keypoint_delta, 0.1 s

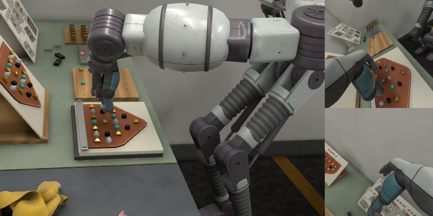R -387 157 1515, 0 100 0, -91 0 -41, 119, tips 21 -14 152, 30 130 154, 6 130 155. L -108 509 1076, 1 100 -5, 31 -5 -95, 8, tips 24 -37 133, 27 -76 135, 8 -55 85. Camera 1357, 3 42 91, 100 -8 0

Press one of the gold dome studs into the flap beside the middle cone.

R500500500 L521454491505499487496501514t500511501i498488500m500500507
